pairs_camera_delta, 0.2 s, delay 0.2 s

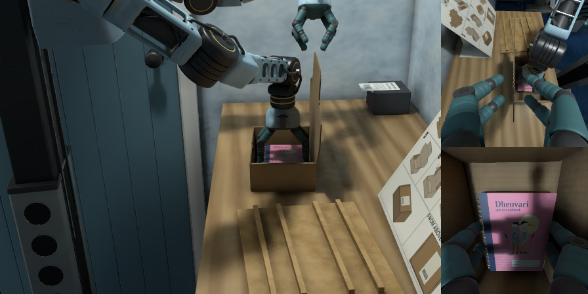R 157 22 1341, 5 91 40, 99 -1 -11, 96, tips 18 -55 131, 19 57 131, -19 57 132, -19 -56 132. L 233 -260 1323, -5 95 -30, -100 -2 9, 32, tips 19 24 131, 19 -24 131, -19 -24 131, -19 24 131. Base. Camera 610, -5 -91 -40

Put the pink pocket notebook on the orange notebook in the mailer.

R: position x=-1 y=-5 z=-2 grip=+9 thumb thumb_x=+0 thumb_y=-5 thumb_z=+0 index index_x=+0 index_y=+5 index_z=+0 middle middle_x=+0 middle_y=+5 middle_z=+0 ring ring_x=+0 ring_y=-5 ring_z=+0 | L: position x=-1 y=+25 z=-9 grip=+1 thumb thumb_x=+0 thumb_y=+0 thumb_z=+0 index index_x=+0 index_y=+0 index_z=+0 middle middle_x=+0 middle_y=+0 middle_z=+0 ring ring_x=+0 ring_y=+0 ring_z=+0 | base forward=+0 left=+0 turn_left=+0.0
